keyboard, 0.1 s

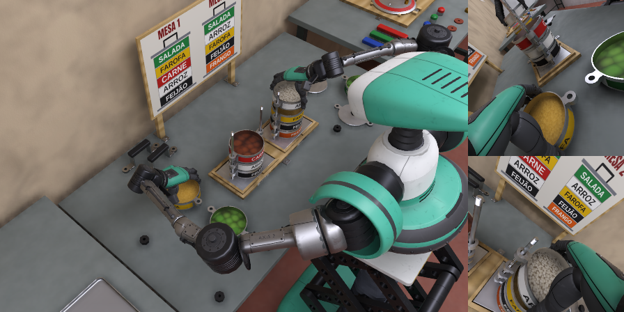R 183 1029 1122, -7 100 6, -77 -9 64, 96, tips 16 -12 122, 21 111 120, 4 109 124, -13 106 122, -28 105 102. L -155 1178 839, 6 100 7, -66 9 -74, 96, tips 16 9 123, 21 -111 120, 4 -111 123, -13 -108 121, -28 -104 102. Base. Camera 1201, 0 76 65, 100 0 0

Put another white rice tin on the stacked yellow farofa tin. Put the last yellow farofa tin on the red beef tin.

R> f5 x4 L> x5
